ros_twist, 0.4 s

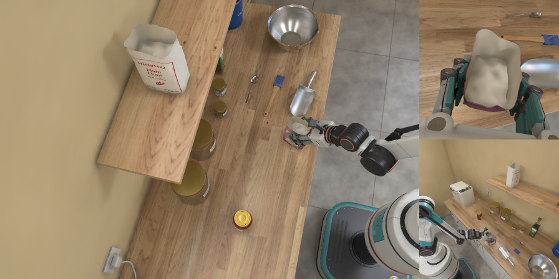R 521 -241 96, 66 -25 -71, -36 -93 0, 62. Camera 582 338 1398, 19 -33 -92, -96 -26 -10

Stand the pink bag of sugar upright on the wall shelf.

twist: {linear: {x: 0.000, y: 0.000, z: 0.021}, angular: {x: 0.00, y: 0.00, z: 0.00}}
gripper: {position: 0.050}
